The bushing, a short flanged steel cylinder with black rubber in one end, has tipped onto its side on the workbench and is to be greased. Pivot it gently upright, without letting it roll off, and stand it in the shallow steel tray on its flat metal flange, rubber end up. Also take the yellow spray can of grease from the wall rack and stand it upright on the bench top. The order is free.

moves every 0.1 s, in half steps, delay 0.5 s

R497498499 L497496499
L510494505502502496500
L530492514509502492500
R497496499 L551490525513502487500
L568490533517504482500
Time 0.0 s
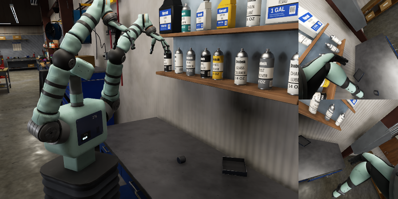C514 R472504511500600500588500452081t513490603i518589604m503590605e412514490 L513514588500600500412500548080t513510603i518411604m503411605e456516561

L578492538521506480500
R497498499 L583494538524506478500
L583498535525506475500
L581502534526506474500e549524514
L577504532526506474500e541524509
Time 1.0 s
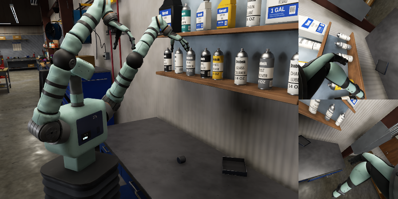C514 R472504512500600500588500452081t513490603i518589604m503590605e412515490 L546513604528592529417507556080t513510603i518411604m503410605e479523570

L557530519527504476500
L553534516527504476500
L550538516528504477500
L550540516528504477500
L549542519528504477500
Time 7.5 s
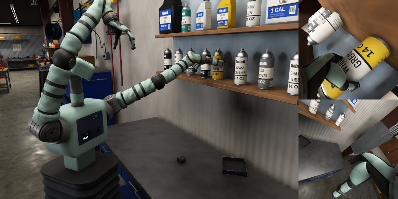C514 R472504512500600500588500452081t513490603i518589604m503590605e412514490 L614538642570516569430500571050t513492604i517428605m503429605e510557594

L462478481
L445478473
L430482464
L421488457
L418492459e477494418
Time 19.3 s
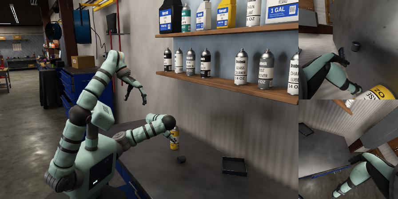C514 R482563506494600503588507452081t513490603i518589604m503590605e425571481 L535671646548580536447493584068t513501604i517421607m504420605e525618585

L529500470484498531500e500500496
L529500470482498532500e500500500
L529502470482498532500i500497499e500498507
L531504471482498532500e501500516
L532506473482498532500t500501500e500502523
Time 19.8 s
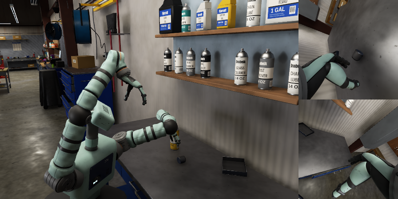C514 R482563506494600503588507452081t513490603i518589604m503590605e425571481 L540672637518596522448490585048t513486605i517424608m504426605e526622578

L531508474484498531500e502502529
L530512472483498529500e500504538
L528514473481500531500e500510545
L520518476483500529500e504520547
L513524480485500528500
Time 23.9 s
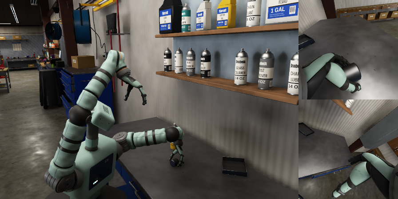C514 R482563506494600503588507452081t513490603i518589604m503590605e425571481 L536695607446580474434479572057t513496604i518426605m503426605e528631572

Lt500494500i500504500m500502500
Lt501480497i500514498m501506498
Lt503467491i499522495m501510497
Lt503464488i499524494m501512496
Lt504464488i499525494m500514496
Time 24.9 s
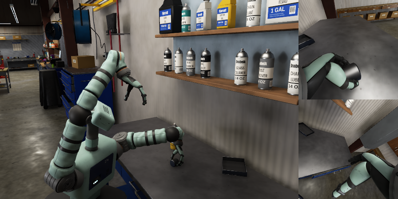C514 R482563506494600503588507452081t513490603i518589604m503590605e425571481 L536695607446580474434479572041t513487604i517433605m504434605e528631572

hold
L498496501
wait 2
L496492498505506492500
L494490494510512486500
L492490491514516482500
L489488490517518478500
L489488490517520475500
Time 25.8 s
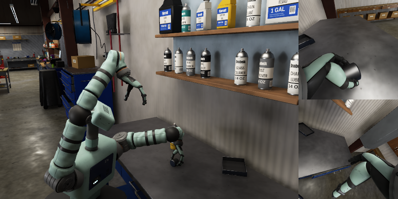C514 R482563506494600503588507452081t513490603i518589604m503590605e425571481 L536695607446580474434479572040t513487604i517433605m503434605e528631572

L489490490517522475500
L487490491516522473500
L487490491514522473500
L487490491514522473500
L487490491514522473500t502465487
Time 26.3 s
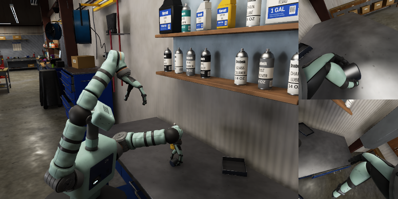C514 R482563506494600503588507452081t513490603i518589604m503590605e425571481 L535694606458590491440480578040t513487605i517433605m503434605e526630565

L487490491511522472500
L487492491510522470500
L486494492508522471500
L486496492508522471500
L486496492507522470500
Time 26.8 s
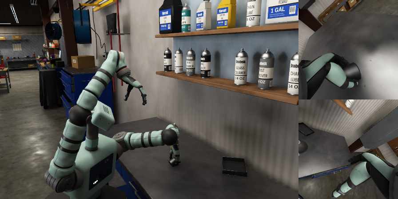C514 R482563506494600503588507452081t513490603i518589604m503590605e425571481 L533693604483598512453481586040t513487605i517433605m503434605e523627554

L486496492504522469500
L486496492503522470500
L487498494501522468500
L485500495500522469500
L485500495500522469500
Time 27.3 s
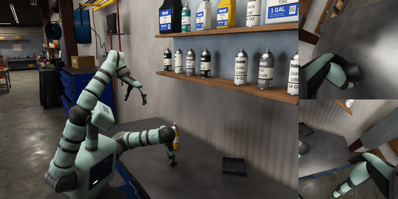C514 R482563506494600503588507452081t513490603i518589604m503590605e425571481 L531693603514597521467485593040t512487604i517433605m503434605e519622549

L486500497499522468500
L488500496497522469500
L488502496495522470500
L487502499494522471500
L489498497494520471500
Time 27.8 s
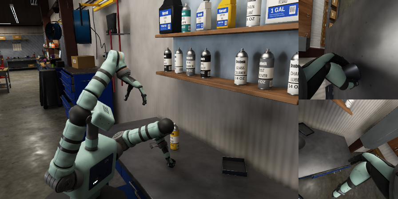C514 R482563506494600503588507452081t513490603i518589604m503590605e425571481 L529693601546587516483490598040t512487604i517433605m503434605e519613557

L493494497493518474500
L506484499493514478500
L524470497497510483500
L545460493499504491500
L564454493500498496500
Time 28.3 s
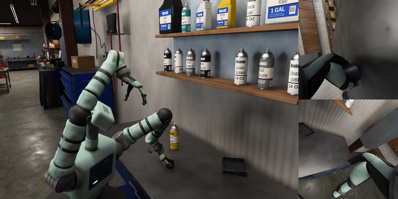C514 R482563506494600503588507452081t513490603i518589604m503590605e425571481 L528694600570572503500496600040t512487604i517433605m503434605e518605580

L577458492499494498500
L587464492499494498500
L592472492499496498500
L593478491499496498500
L595482493499494498500
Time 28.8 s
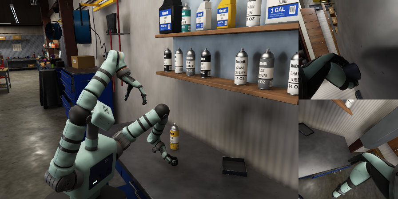C514 R482563506494600503588507452081t513490603i518589604m503590605e425571481 L534689599581558492511499599040t512487604i517433605m503434605e515600588

L595484493501494497500
L593486491
L593488491500496500500
L593492494499494498500e519558486
L595494493501494497500e518556496
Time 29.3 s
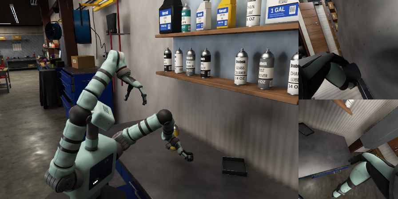C514 R482563506494600503588507452081t513490603i518589604m503590605e425571481 L562681597582557494507500600040t512487604i517433605m503434605e517604571

L595496493501494497500e518558503
L593498494499494498500e518554517
L593500494499494498500
L593502494501494497500
L587506495501492497500e514568541
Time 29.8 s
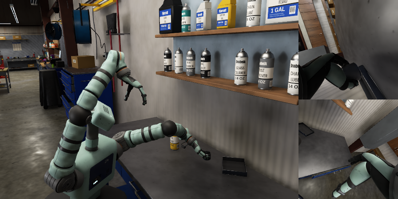C514 R482563506494600503588507452081t513490603i518589604m503590605e425571481 L589679595582557497503500600040t512487604i517433605m503434605e523618564

L579512495501492497500e512568554
L561516495501492497500e510554557
L541512498e502544553
L518504498499496498500
hold
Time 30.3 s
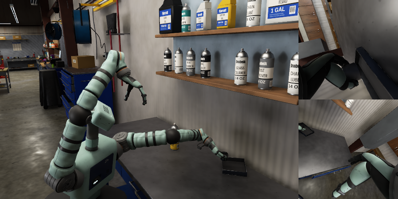C514 R482563506494600503588507452081t513490603i518589604m503590605e425571481 L616681594582557501499500600040t512487604i517433605m503434605e528633570

hold
L496494500
Lt504465488i500525493
hold
hold
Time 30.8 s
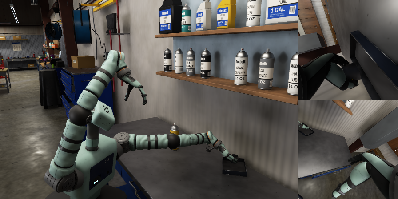C514 R482563506494600503588507452081t513490603i518589604m503590605e425571481 L629685593582557504495500600040t512487604i517433605m503434605e530646582

hold
L492492498
hold
hold
L493494500
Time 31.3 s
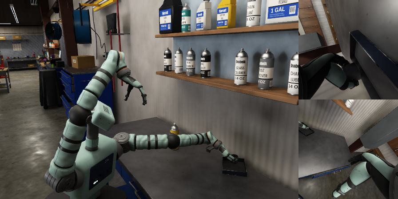C514 R482563506494600503588507452081t513490603i518589604m503590605e425571481 L630685593582557505494500600040t513487604i518433605m503434605e530646583

hold
hold
L494506499
L494518499
L496524498
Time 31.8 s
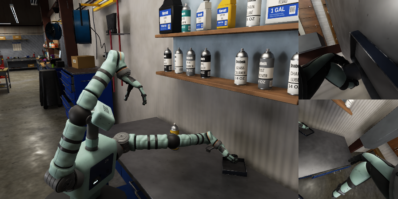C514 R482563506494600503588507452081t513490603i518589604m503590605e425571481 L629685593582557505494500600040t513487604i519434605m503434605e530646582

L494526499499500503500e498534515
L494524499e498532515
L494520499
L494512499
L494504499t502472493i499519496m500510498
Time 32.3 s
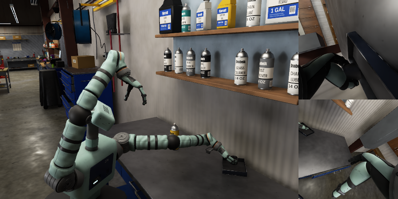C514 R482563506494600503588507452081t513490603i518589604m503590605e425571481 L629687593582557505494500600040t513487604i519434605m503434605e530647582

Lt500490499i500507500m500504500
L493496500t500501500i500499500m500499500
Lt500501500
Lt500501500i500498500m500498500
Lt500501500i500498500m500497500
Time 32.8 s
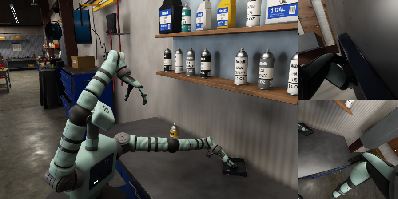C514 R482563506494600503588507452081t513490603i518589604m503590605e425571481 L629695593581558504494500600040t513487604i519434605m503434605e529653585

Lt500505500i500494500m500494500
Lt500509500i500491500m500491500
Lt500506500i499494500m500494500
Lt500503500i499498500m500498500
Li499501500
Lt500499500
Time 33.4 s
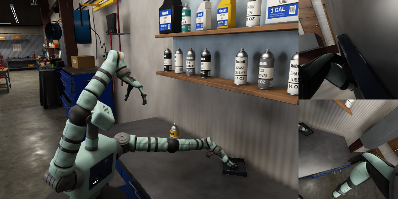C514 R482563506494600503588507452081t513490603i518589604m503590605e425571481 L629695593581558504494500600046t513491604i519431605m503432605e529654585

Li500501500
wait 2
L489482497t500505500i500495500m500495500
L482466497
L476452496t500504500
L475444497
L476438499
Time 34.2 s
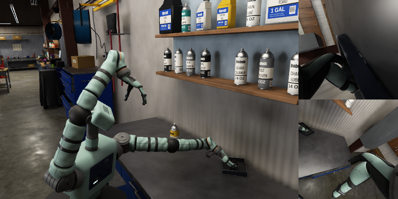C514 R482563506494600503588507452081t513490603i518589604m503590605e425571481 L629695593581558504494500600059t513497604i518425606m503425605e529654585

L478436499
L481438500
L483444499
L487452499
L490462499
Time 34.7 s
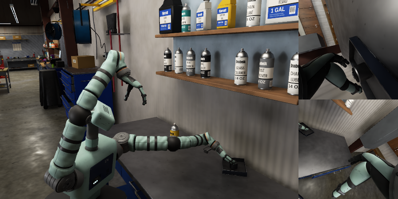C514 R482563506494600503588507452081t513490603i518589604m503590605e425571481 L625687593581558505494500600068t513501604i518420606m503421605e529647576

L493478500
hold
hold
hold
hold
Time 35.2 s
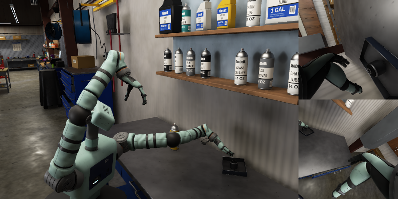C514 R482563506494600503588507452081t513490603i518589604m503590605e425571481 L621671593581558504494500600068t513501604i518420606m503421605e529638571

L496496498
hold
L497496499
hold
hold
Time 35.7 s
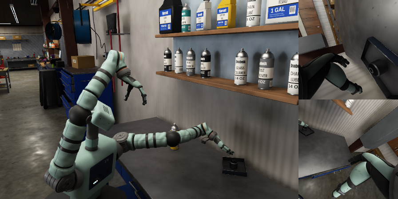C514 R482563506494600503588507452081t513490603i518589604m503590605e425571481 L621670593581558504494500600068t513501604i518420606m503421605e528637570

hold
hold
hold
hold
hold
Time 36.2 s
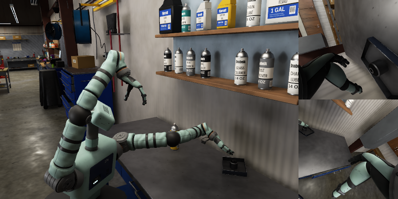C514 R482563506494600503588507452081t513490603i518589604m503590605e425571481 L621670592581558504494500600068t513501604i518420606m503421605e528637570

done
